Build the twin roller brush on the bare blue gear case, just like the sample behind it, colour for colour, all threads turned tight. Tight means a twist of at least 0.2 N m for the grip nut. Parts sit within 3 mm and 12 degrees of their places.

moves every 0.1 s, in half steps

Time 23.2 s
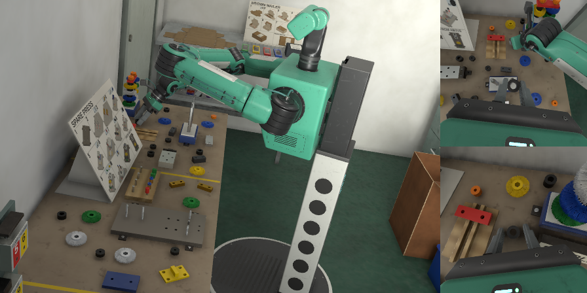C528 R445746750447582478462500592042e549683815 L507699738444582512522500598025e483641657

L480510499
L479516498
L486520497
L494528499
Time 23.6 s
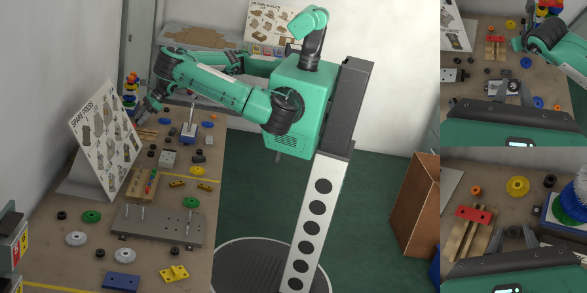C528 R445746750447582478462500592042e549683815 L503703738444582512521500598025e482643656

L498538499
L501550498
L504558497
L502570496
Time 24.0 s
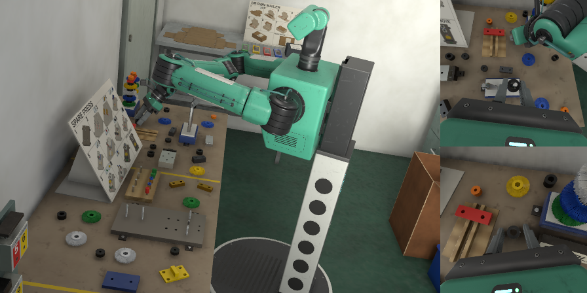C528 R445746749447582478462500592042e549683815 L503715738444582512521500598025e481650657

L501580498e499542511
L501582498
L501574498
L503552499
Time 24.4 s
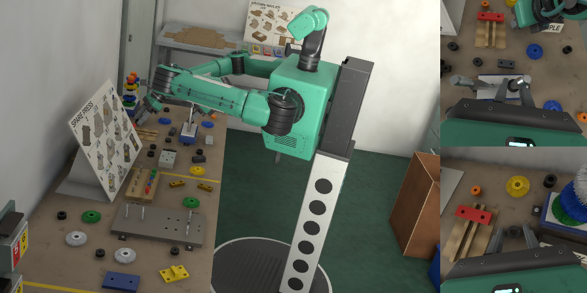C528 R445746750447582478462500592042e549683815 L503732738444582512521500598025e481659659

L501534498
L502516496
hold
hold
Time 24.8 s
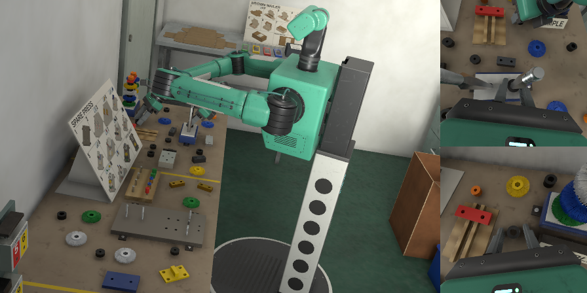C528 R445746750447582478462500592042e549683815 L503735738444582513522500598025e481662660

L501498498500500500517
hold
hold
hold
L505496498
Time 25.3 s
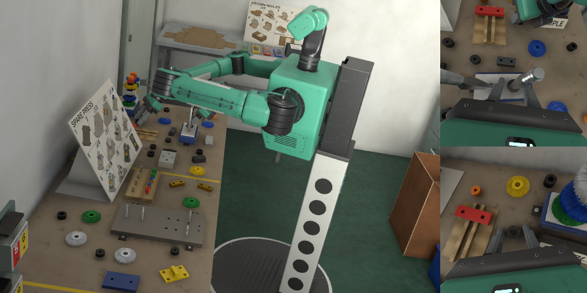C528 R445746750447582478462500592042e549683815 L503735738444582513522500598042e481662660

L522484495
L538468492
L533440492
L519416494e502450496
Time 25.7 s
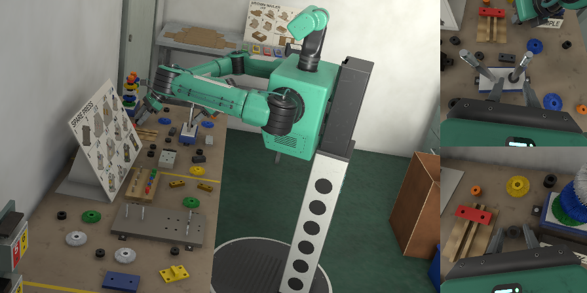C528 R445746750447582478462500592042e549683815 L508728737444582513522500598042e482659661

L506402496e501440489
L502396496e503440486
L499392497
L499390493
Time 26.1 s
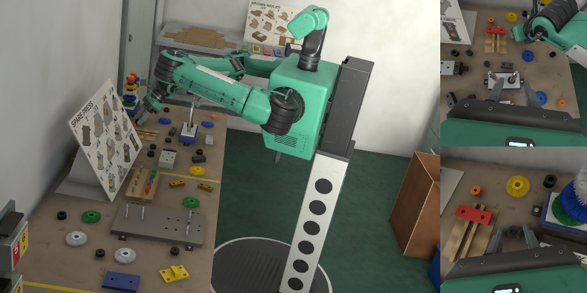C528 R445746749447582478462500592042e549683815 L509706737444582513522500598042e483645659

L495396479500502500500e506422461
L487404464500506500500e507412436
L476420441500512500500e500438406
L469444420500514500500
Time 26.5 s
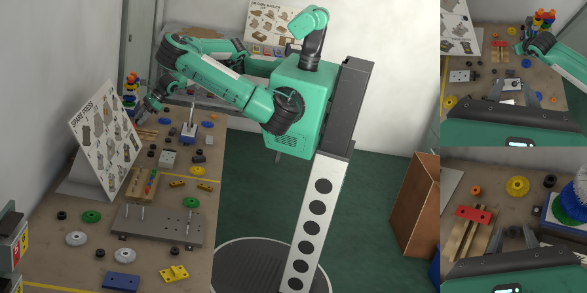C528 R445746750447582478462501592042e549683815 L506685729445582515527500596042e484629645

L464466406500516500500
L461486403500518500500
L461496403500518500500
L462498401500518500500
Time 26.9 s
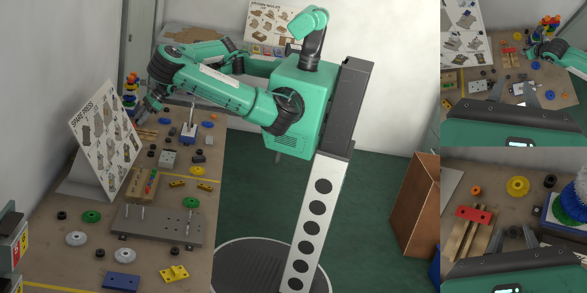C528 R445746749447582478462500592042e549683815 L497681709447582523539499592042e482632615

L464500402500518500500
L464500402498518499500
L462498401497518501500
L463500403499518502500
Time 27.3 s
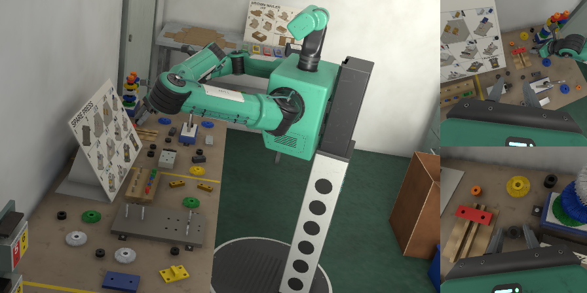C528 R445746749447582478462500592042e549683815 L489681687451582530552500585042e491642581

L463500403500518500500
L464498402500518500500
L464498402500518500500
L463498403500518500500
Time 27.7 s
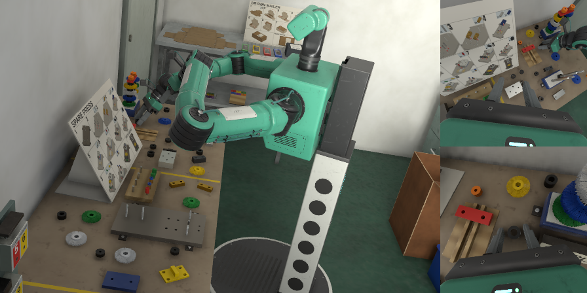C528 R445746749447582478462500592042e549683815 L480681665456582537563499577042e511653554

L463498403497518501500
L463498403497518501500
L463500403500518500500
L466500403500520500500
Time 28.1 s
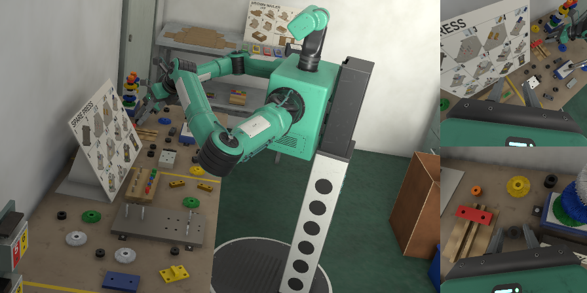C528 R445746749447582478462500592042e549683815 L471681644461582543573499568042e532660539

L466498403499520502500
L465498404499518502500
L465498404498518499500
L464498402498520499500
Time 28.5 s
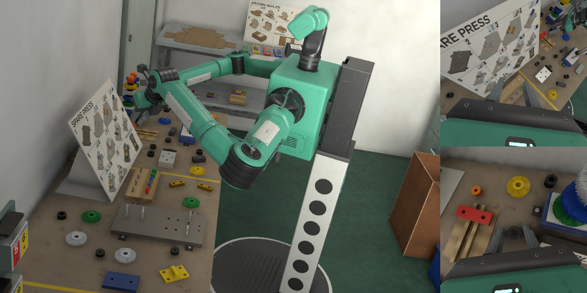C528 R445746749447582478462500592042e549683815 L463681622468582548582499557042e545662534

Re499502497 L464498402499520502500e519510494
L466500403499518502500
L465498404499518502500
L465498404498518499500
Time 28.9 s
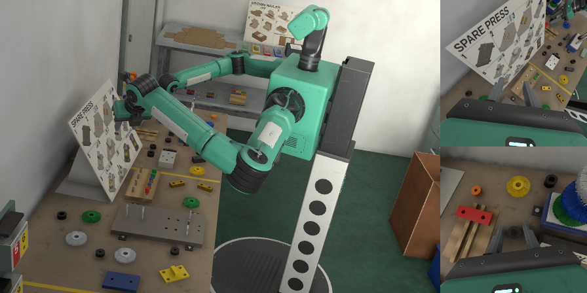C528 R445746749447582478462500592042e549683815 L455681600475582552590500544042e549664533

L465498404498518499500
L466502403499518502500
L467512405499518502500
L469528411498518499500
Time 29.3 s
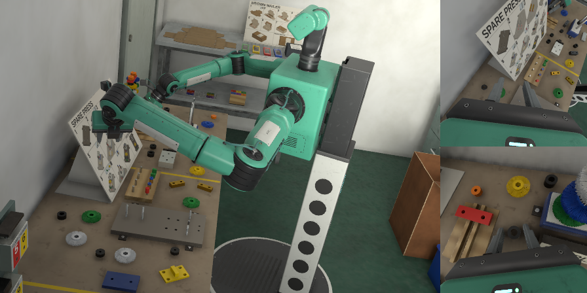C528 R445746749447582478462500592042e549683815 L446683579482581555595500531042e545663534

L474554427498514499500
L481576444499510502500
L489592463499506502500
L497600483498504499500
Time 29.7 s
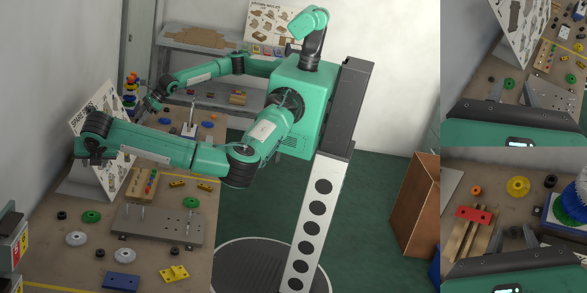C528 R445746749447582478462500592042e549683815 L441699565487581557597500523042e542662535

L500604496
L502604501499500502500
L504604502
L504600502
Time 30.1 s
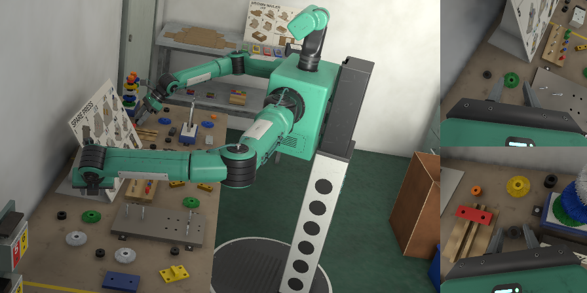C528 R445746749447582478462500592042e549683815 L441722565488582556598500522042e541663535

L502584501
L503560499
L504528500
L504506502
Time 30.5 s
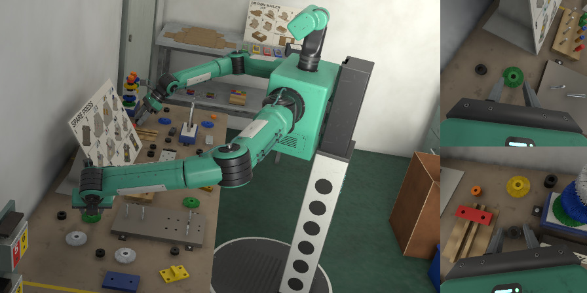C528 R445746749447582478462500592042e549683815 L441736565487582556598500522042e538664536

hold
hold
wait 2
L503494504
hold
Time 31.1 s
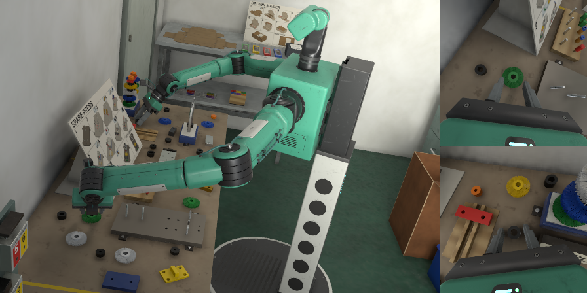C528 R445746749447582478462500592042e549683815 L441736565487582556598500522042e538664536

L503496504
hold
hold
L502496501500500500531
hold
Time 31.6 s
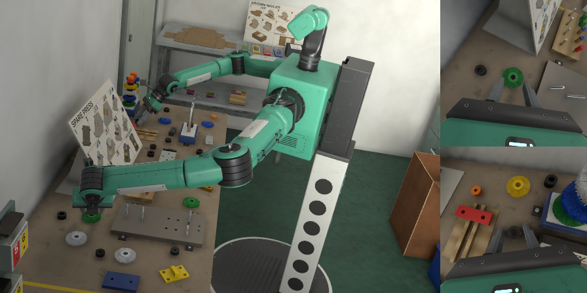C528 R445746749447582478462500592042e549683815 L441736565487582556598500522048e538664536

hold
hold
hold
L502502505500506500500
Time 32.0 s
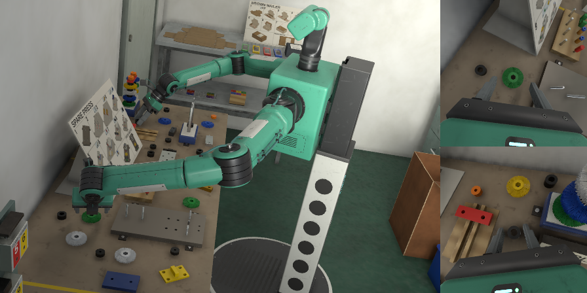C528 R445746749447582478462500592042e549683815 L441736565487582556598500522073e538664536

L500508509500512500500
L498514513500516500500
L496516516500518500500
L497518519500516500500
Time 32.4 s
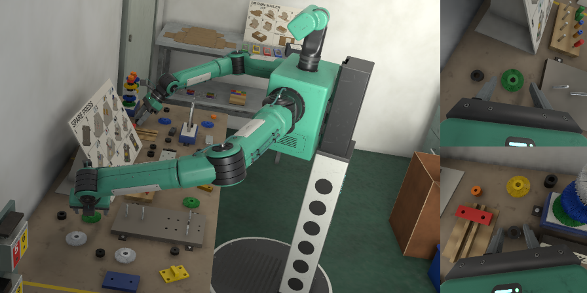C528 R445746749447582478462500592042e549683815 L440739568494582558599500511073e533665539

L498520517499510502500
L501522516
L502520514
L502512510
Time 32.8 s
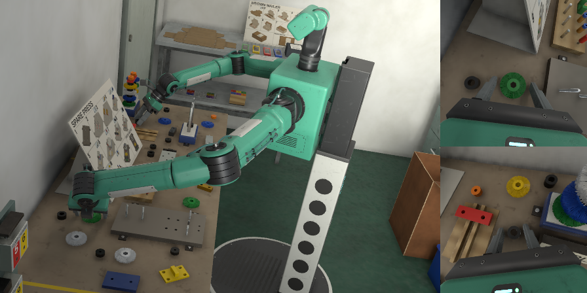C528 R445746749447582478462500592042e549683815 L440744571496582558600500506073e530667540

hold
hold
hold
L503496499500500500460
L502496501500500500460
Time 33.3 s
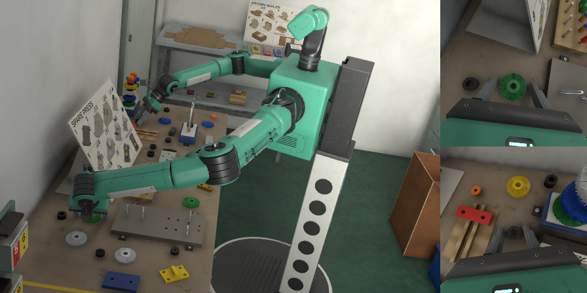C528 R445746749447582478462500592042e549683815 L440745571496582558600500506072e530667540

L502496501500500500460
L504498502500500500490
L504486502500500500490
L504460504500500500490
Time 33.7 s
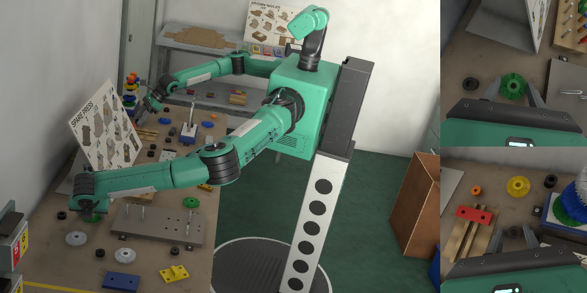C528 R445746749447582478462500592042e549683815 L440744571496582558600500506056e530667540

L515438519
L534432544500498500500
L549432563
L556436572500498500500
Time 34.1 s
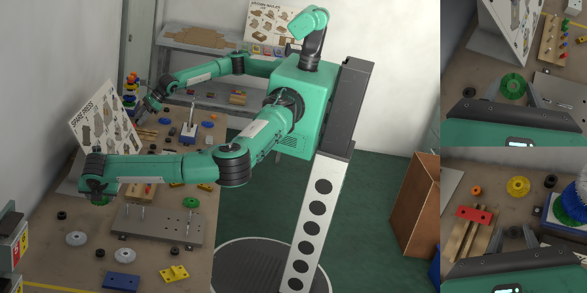C528 R445746749447582478462500592042e549683815 L446731580496582557600500507056e539664536

L557438578
L557440578
L556444580501498498500
L555448583
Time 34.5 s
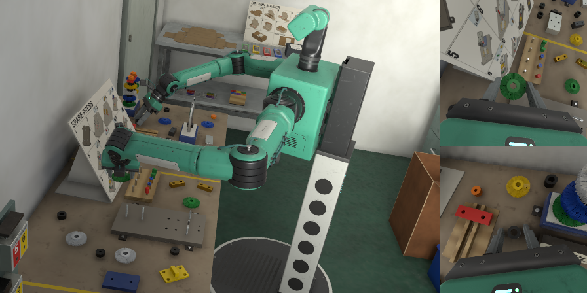C528 R445746749447582478462500592042e549683815 L458718596495582557600500509056e548662533

L551454590502498501500e509502496
L548460596502498501500e498504499
L545468598500498500500e483504503
L540476603500498500500e471502508
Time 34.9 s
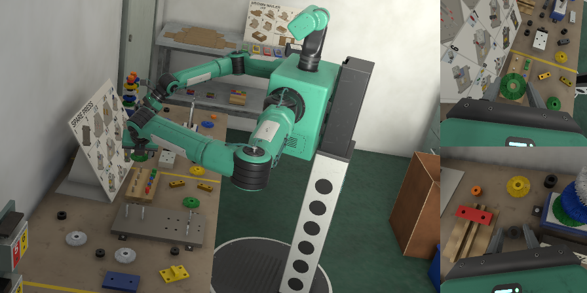C528 R445746749447582478462500592042e549683815 L469710617494582556599500511056e549662533

L537482605502498501500e461504512
L535486605503498499500
L534488606501496498500
L534488606
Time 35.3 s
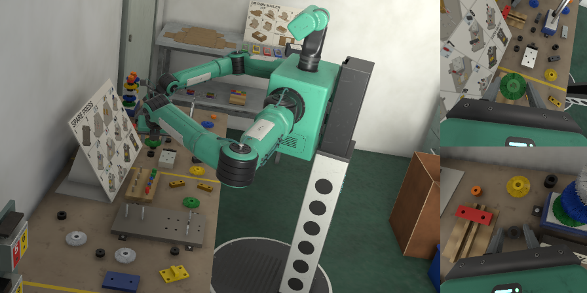C528 R445746749447582478462500592042e549683815 L476707640493582557599499513056e539663536

L534488606502498501500
L534488606502498501500e417500541
L534488606500498500500e411496549
L534488606500496500500e409496562
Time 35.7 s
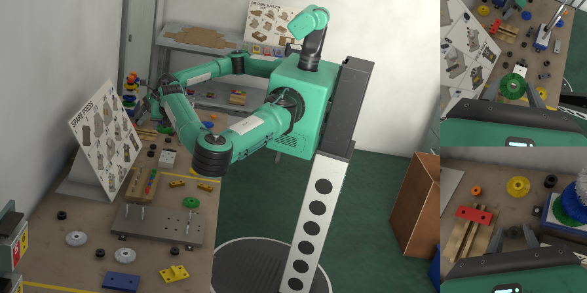C528 R445746749447582478462500592042e549683815 L483705663492582557599499514056e522663545

L534488606e407498570
L534488606502498501500e409496580
L534488606502498501500e410496591
L535490605500496500500e413492602
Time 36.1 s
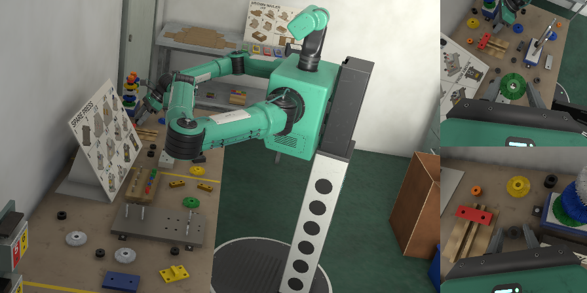C528 R445746749447582478462500592042e549683815 L490703686491582557599500516056e502662562

L534488606e418492611
L536488607e426494617
L534488606502498501500e437490618
L534488606502496501500e446490623
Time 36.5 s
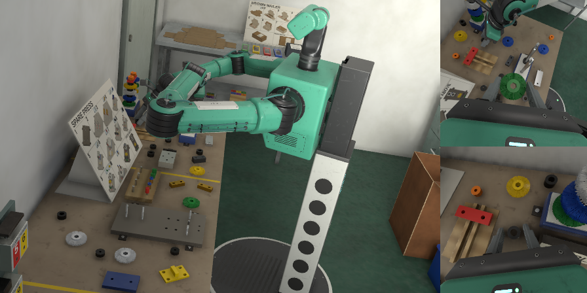C528 R445746749447582478462500592042e549683815 L498701709490582556598500518056e485659588

L533490595e459492614
L527490576500498500500e472490591
L518492549e485496562
L508496520
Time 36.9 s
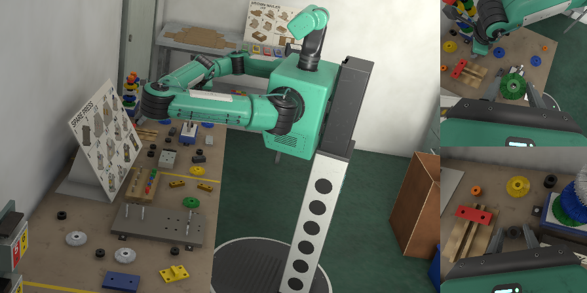C528 R445746749447582478462500592042e549683815 L503699726489582556598500520056e479657608

L503498504502500501500
hold
hold
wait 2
L502500496
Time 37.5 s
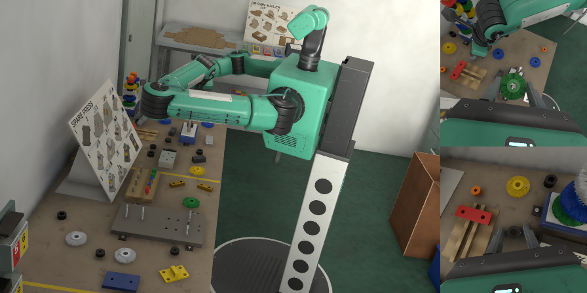C528 R445746749447582478462500592042e549683815 L503699727489582556598500520056e479658608

hold
hold
hold
L504510502500498500500
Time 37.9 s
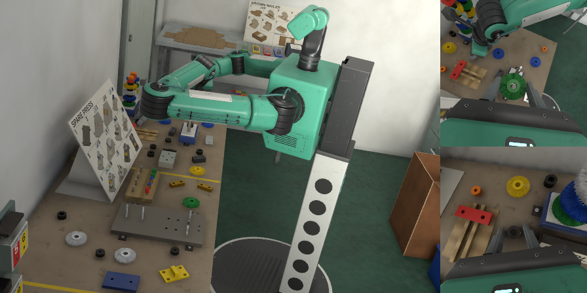C528 R445746749447582478462500592042e549683815 L503699726489582556598500520056e479658608

L505522503500496500500
L506532501
L503540499
L503550499
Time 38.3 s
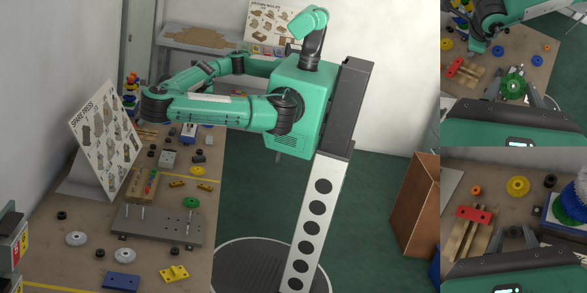C528 R445746749447582478462500592042e549683815 L504706727488582556598500522056e478662609

L503558499e501532503
L503570499e503540504
L503582499e504548502
L503584499
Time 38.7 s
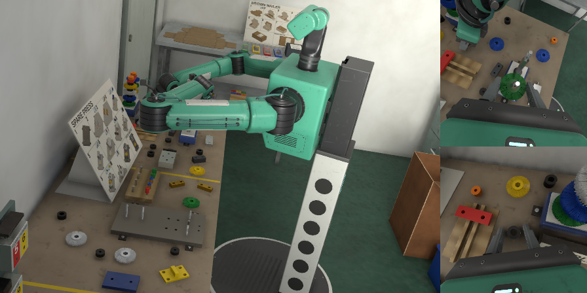C528 R445746749447582478462500592042e549683815 L504722727488582556598500522056e479671609

L503578499
L503558499
L503536499
L503516499
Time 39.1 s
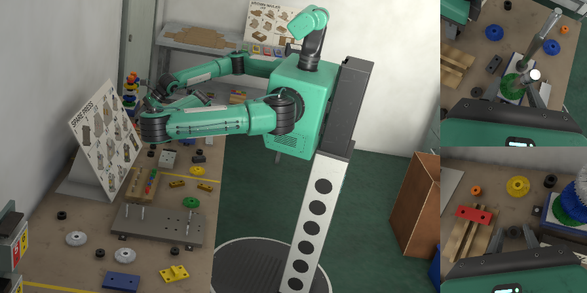C528 R445746749447582478462500592042e549683815 L504735727488581557598500522056e480680609

hold
hold
R500498500500500500460 L503506499496500498517
R501498498500500500460
